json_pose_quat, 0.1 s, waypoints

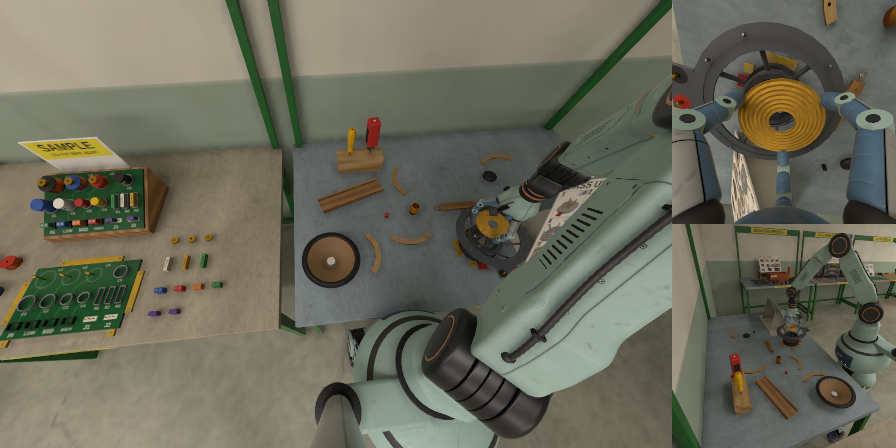R 319 -312 150, 0 1 -100, 97 -25 0, 96, tips 0 -58 146, 46 27 147, -49 27 146. Base. Camera 33 203 751, 48 -5 -87, -10 -99 0
{"arm": {"position": [0.319, -0.312, 0.150], "rotation": [0.002, -0.791, -0.611, -0.003], "gripper": 0.096, "thumb": [0.000, -0.058, 0.146], "index": [0.046, 0.027, 0.147], "middle": [-0.049, 0.027, 0.146]}, "base": [0.000, 0.000, 0.000]}

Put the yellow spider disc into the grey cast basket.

{"arm": {"position": [0.307, -0.329, 0.089], "rotation": [0.002, -0.793, -0.610, 0.001], "gripper": 0.082, "thumb": [0.000, -0.051, 0.146], "index": [0.040, 0.022, 0.146], "middle": [-0.041, 0.022, 0.146]}}
